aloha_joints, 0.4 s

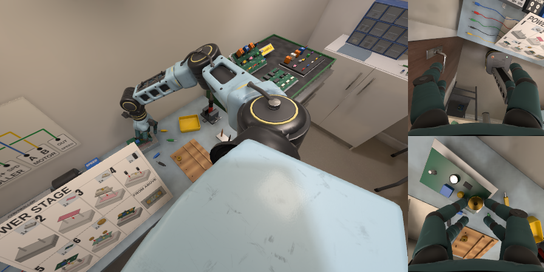R joints 79 46 -108 76 88 -63 109, 525 -295 888, 1 0 -100, 23 -97 0, 27, tips 19 -22 131, 19 22 131, -19 22 131, -19 -22 131. L joints 158 70 -137 97 -69 107 -69, 411 410 1269, 0 0 -100, 0 -100 0, 112, tips 19 66 131, 19 -66 131, -19 -66 131, -19 66 131. Torso joints 809. Base. Head -60 56. Camera 89 -61 1497, 28 -49 -83, -86 -50 0
[2.762, 1.228, -2.386, 1.689, -1.197, 1.865, -1.207, 1.00, 0.019, 0.066, 0.131, 0.019, -0.066, 0.131, -0.019, -0.066, 0.131, -0.019, 0.066, 0.131, 1.375, 0.797, -1.881, 1.320, 1.533, -1.093, 1.898, 0.24, 0.019, -0.022, 0.131, 0.019, 0.022, 0.131, -0.019, 0.022, 0.131, -0.019, -0.022, 0.131, 0.809, 0.000, 0.000, 0.000, -1.045, 0.974]

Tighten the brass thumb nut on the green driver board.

[2.763, 1.229, -2.386, 1.691, -1.197, 1.866, -1.206, 1.00, 0.019, 0.066, 0.131, 0.019, -0.066, 0.131, -0.019, -0.066, 0.131, -0.019, 0.066, 0.131, 1.396, 0.695, -1.862, 1.166, 1.620, -1.281, 1.717, 0.14, 0.019, -0.013, 0.131, 0.019, 0.018, 0.131, -0.019, 0.017, 0.131, -0.019, -0.017, 0.131, 0.809, 0.000, 0.000, 0.000, -1.045, 0.974]
